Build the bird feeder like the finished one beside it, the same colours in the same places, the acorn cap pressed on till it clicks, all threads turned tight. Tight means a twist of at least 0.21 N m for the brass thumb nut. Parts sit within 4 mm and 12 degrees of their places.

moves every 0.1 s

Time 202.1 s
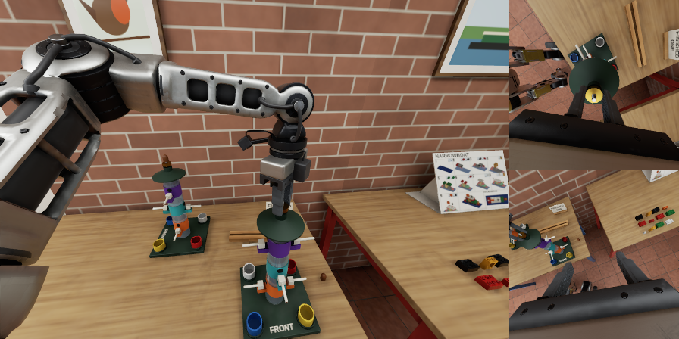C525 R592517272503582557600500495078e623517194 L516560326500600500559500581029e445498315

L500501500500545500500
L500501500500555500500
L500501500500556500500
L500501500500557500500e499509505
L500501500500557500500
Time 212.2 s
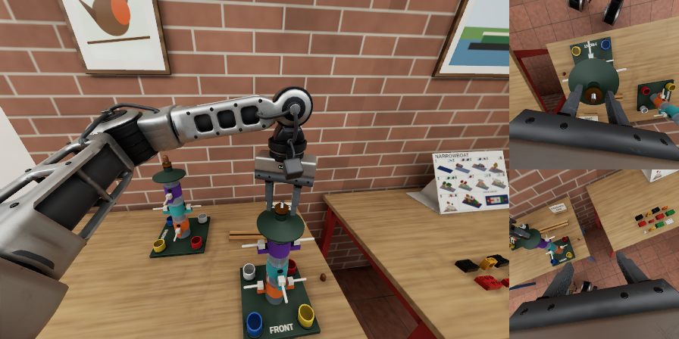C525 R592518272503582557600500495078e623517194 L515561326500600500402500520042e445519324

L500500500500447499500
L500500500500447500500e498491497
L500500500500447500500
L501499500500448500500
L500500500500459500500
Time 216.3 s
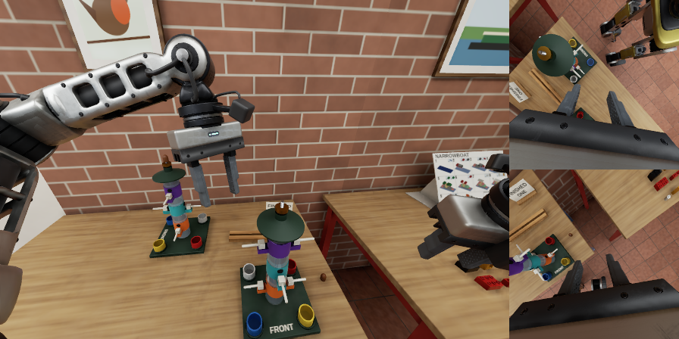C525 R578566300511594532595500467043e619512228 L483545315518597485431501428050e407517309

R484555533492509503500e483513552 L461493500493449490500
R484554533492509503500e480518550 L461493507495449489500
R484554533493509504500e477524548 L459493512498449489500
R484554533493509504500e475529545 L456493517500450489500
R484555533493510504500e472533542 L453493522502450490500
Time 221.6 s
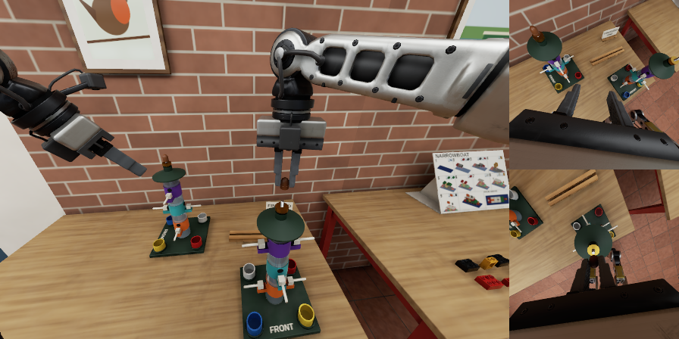C525 R516544326500600500598500482016e564505274 L438538332535582545579500438050e379544274

R499515501499500500500
R499519501
R499518500e504504502
R500514500
R501510500
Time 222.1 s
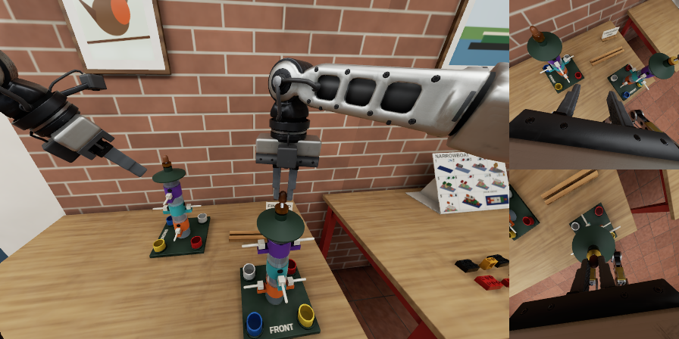C525 R516553326500600499598500482016e565508275 L438538332535582545579500438050e379544274

R500506500
hold
R500501500
hold
R500502500
R500505500
R500509500
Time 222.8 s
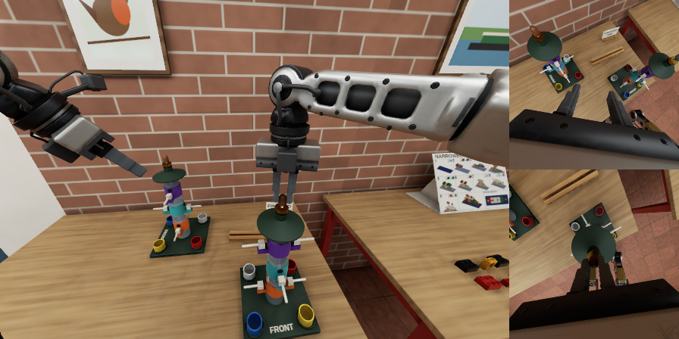C525 R516554326500600500598500482016e566509275 L438539332535582545579500438050e379544274

R500513500
R500516500
R500517500
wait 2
R500512500
R500508500
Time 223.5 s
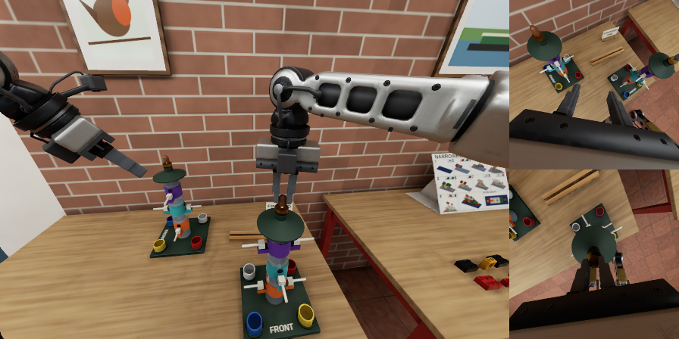C525 R516555326499600500598501482016e566509276 L438539332535582546579500438050e379544274

R500503500
R500500500
R500499500
hold
hold
R501499500500500500519
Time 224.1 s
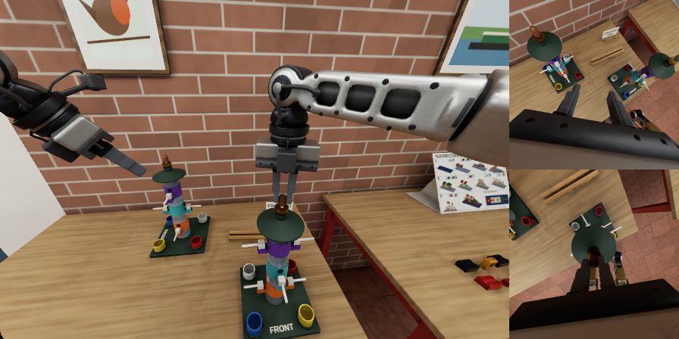C525 R516555326500600499598500482016e566509275 L438538332535582545579500438050e379544274

hold
hold
hold
R499495500
R499487500
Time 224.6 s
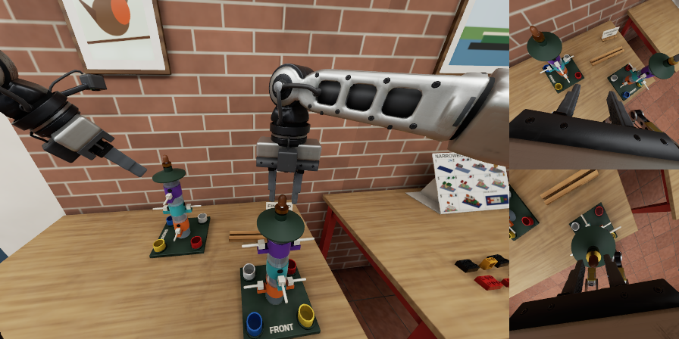C525 R516554326500600499598500482035e566509275 L438538332535582545579500438050e379544274

R500479498
R501474493
R502479483
R503492469
R505503455
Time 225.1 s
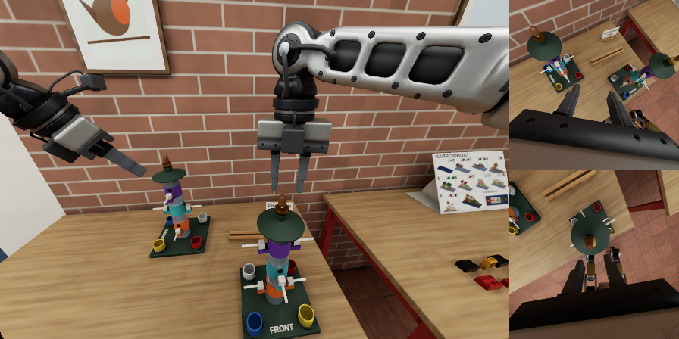C525 R516544319500600500598500482035e569503271 L438539332536582545579500438050e379544274

R506508445
R506510439
R505511439
R504509449
R503506465
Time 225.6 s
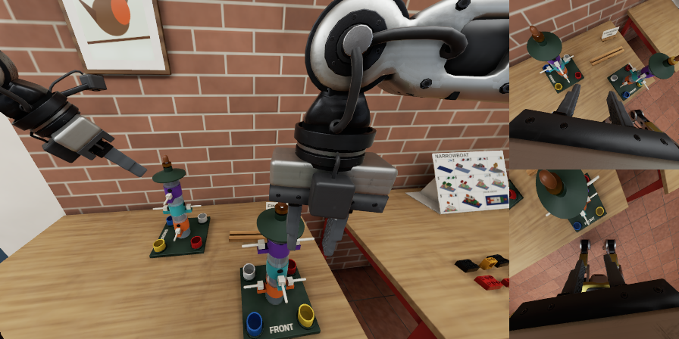C525 R519549289500600500598500482035e586500263 L438538332536582545579500438050e379544274

R502504480
hold
hold
R500500500
hold
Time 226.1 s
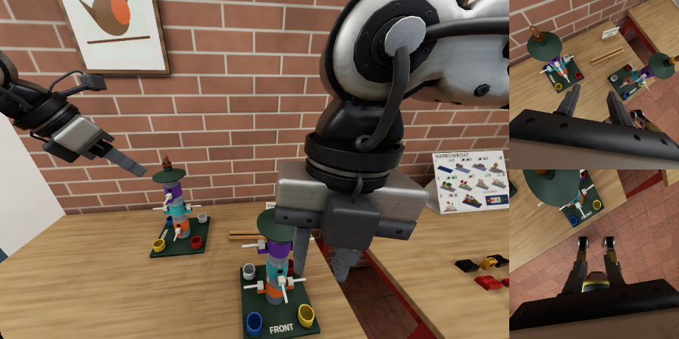C525 R520550284500600500598500482035e588500261 L438539332535582545579500438050e379544274

hold
hold
hold
hold
hold
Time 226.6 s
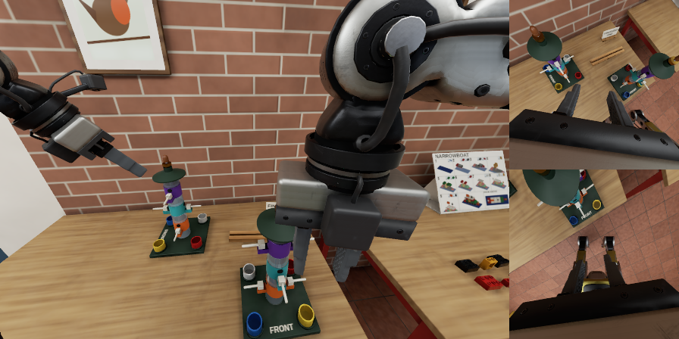C525 R520550284500600499598500482035e588500261 L438539332535582545579500438050e379544274

hold
hold
hold
hold
hold
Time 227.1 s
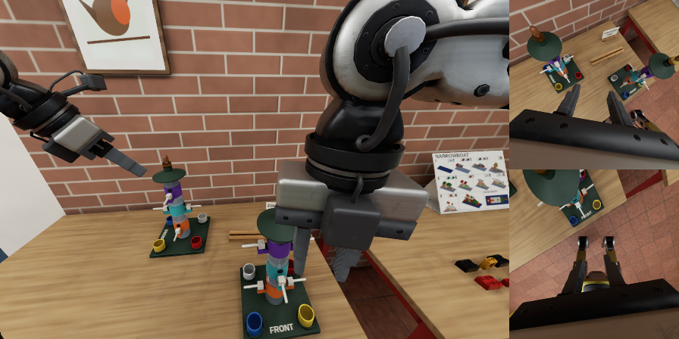C525 R520550284500600499598500482035e588500261 L438539332535582545579500438050e379544274

done
